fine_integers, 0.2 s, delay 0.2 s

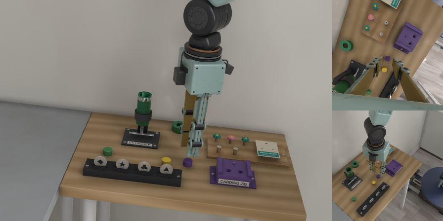R 597 -359 68, 0 0 -100, -32 95 0, 40. Camera 642 822 734, 2 -90 -44, -99 -7 10
59727,-35920,6750,5161,-30987,44,3969

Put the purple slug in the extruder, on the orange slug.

59701,-35916,5674,5145,-30961,9,3968
